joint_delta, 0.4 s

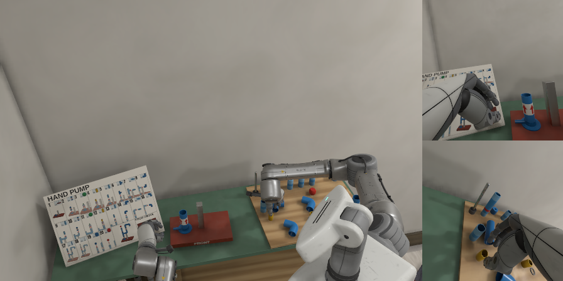R joints 54 61 -63 98 -138 92 -72, 614 -357 75, 0 0 -100, 51 -86 0, 31, tips 15 27 135, 26 75 136, 6 74 135, -11 44 72. L joints 31 29 -33 92 26 -27 45, 767 102 139, 37 -58 -72, -86 9 -51, 12, tips 16 -37 134, 26 -64 135, 6 -65 135, -11 -44 71. Torso joints 721. Base. Camera -209 504 1300, 67 -46 -58, -60 -80 -6

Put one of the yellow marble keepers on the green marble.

R497498498499496497503500t500500500m500500500r500500500 L500500500500500500500501t500500500i500500500m500500500r500500499 B500500500
